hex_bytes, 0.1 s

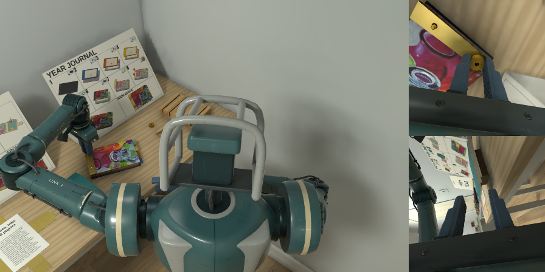R -146 1007 848, -99 17 -2, 17 98 6, 34. L -408 1027 1019, 0 100 0, -77 0 64, 19. Base. Camera 1071, 0 68 73, 100 0 0

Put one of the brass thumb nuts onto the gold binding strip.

800800800800800800B1F8048018087FE800A71FFF800800800
